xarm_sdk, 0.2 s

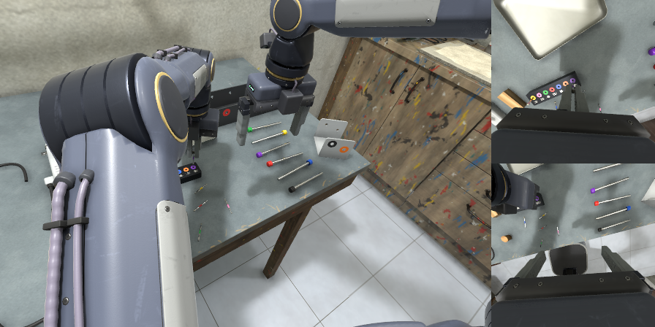R 505 -100 222, 0 0 -100, 0 -100 0, 110. L 633 17 79, 0 0 -100, -39 -92 0, 6. Camera 165 147 554, 60 -36 -72, -39 -91 14
right.set_servo_cartesian([504.7, -99.7, 222.3, -180.0, 0.1, 0.0])
right.set_gripper_position(850)
left.set_servo_cartesian([632.5, 17.1, 79.1, 179.8, 0.0, -22.8])
left.set_gripper_position(49)

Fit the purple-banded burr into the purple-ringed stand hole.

right.set_servo_cartesian([504.8, -99.8, 222.3, -180.0, 0.1, 0.0])
left.set_servo_cartesian([632.6, 17.3, 73.7, 179.8, 0.0, -22.8])
left.set_gripper_position(0)
